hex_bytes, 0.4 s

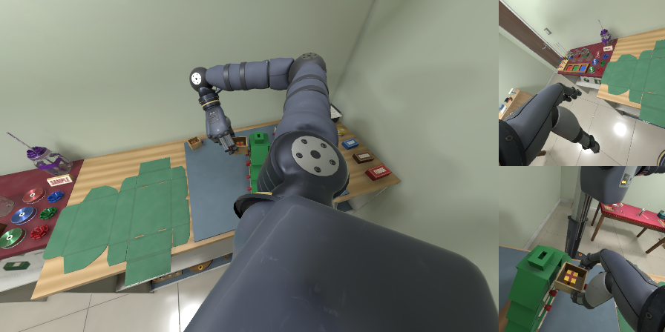R -56 423 429, 36 93 3, 6 1 -100, 44, tips 15 18 124, 24 77 125, 7 77 125, -10 43 56, -22 42 51. L -447 287 -76, 0 100 0, 92 0 -40, 96, tips 15 12 123, 21 -106 124, 4 -106 125, -13 -107 122, -28 -104 102. Base. Head -66 52. Camera 684, 0 79 61, 100 0 0

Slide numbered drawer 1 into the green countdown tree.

83480482B7DE7E281AB20800800800800800800800800800800800800800800800800800800800800800000800800800800800800800800800800800800800800800800800800800800
